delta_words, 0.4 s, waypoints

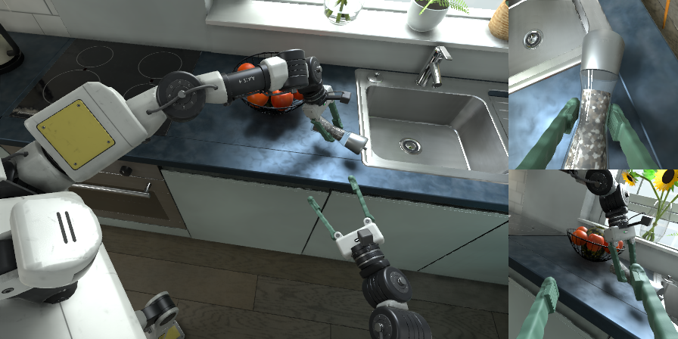R 211 648 368, -31 1 95, 85 -45 28, 100. L 269 709 632, 51 86 -7, -58 28 -77, 38. Camera 769, 1 83 56, 100 -1 0

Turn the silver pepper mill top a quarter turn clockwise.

R left 15 up 40 away 21 tipaway 6 ccw 18 tipright 17 L left 52 up 51 near 29 tipnear 9 cw 18 tipright 1 close 37
